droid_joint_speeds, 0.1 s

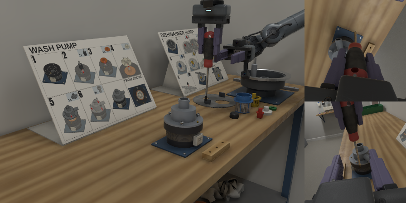R joints 53 71 -88 103 -6 55 51, 415 -182 217, 1 100 -6, 100 -1 0, 46. L joints 112 -2 -107 95 -70 20 108, 412 -68 255, 0 0 -100, -98 -20 0, 33. Torso joints 587. Base. Camera -4 689 374, 61 -73 -31, -77 -64 0

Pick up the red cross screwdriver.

[0.00, 0.00, 0.00, -0.03, 0.00, 0.03, -0.01, 0.51, 0.06, 0.42, 0.00, 0.52, 0.02, -0.12, 1.84, 1.00, 0.007, 0.000, 0.000, 0.00]
